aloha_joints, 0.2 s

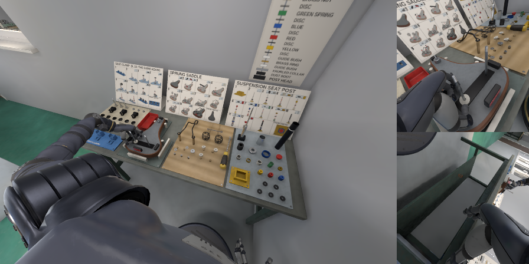R joints -50 12 -5 100 125 -31 135, 229 -164 702, 95 -2 -30, -5 98 -22, 96, tips 15 -12 123, 21 106 124, 4 106 125, -13 107 122, -28 104 102. L joints -26 58 30 66 108 -74 -54, 323 589 839, -10 -38 -92, -97 26 0, 16, tips 18 -25 107, 17 -69 108, 6 -44 70, -10 -41 61, -22 -40 55. Torso joints 739. Head 32 49. Camera 117 41 1448, 56 35 -75, 52 -85 0
[-0.455, 1.012, 0.516, 1.154, 1.881, -1.296, -0.946, 0.17, 0.018, -0.025, 0.107, 0.017, -0.069, 0.108, 0.006, -0.044, 0.070, -0.010, -0.041, 0.061, -0.022, -0.040, 0.055, -0.873, 0.208, -0.088, 1.738, 2.184, -0.544, 2.352, 1.00, 0.015, -0.012, 0.123, 0.021, 0.106, 0.124, 0.004, 0.106, 0.125, -0.013, 0.107, 0.122, -0.028, 0.104, 0.102, 0.739, 0.551, 0.849]

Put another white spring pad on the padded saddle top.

[-0.501, 1.026, 0.576, 1.201, 1.885, -1.312, -0.905, 0.16, 0.017, -0.026, 0.107, 0.017, -0.069, 0.108, 0.006, -0.043, 0.074, -0.010, -0.041, 0.063, -0.021, -0.039, 0.057, -0.873, 0.207, -0.087, 1.738, 2.184, -0.545, 2.351, 1.00, 0.015, -0.012, 0.123, 0.021, 0.106, 0.124, 0.004, 0.106, 0.125, -0.013, 0.107, 0.122, -0.028, 0.104, 0.102, 0.739, 0.551, 0.850]
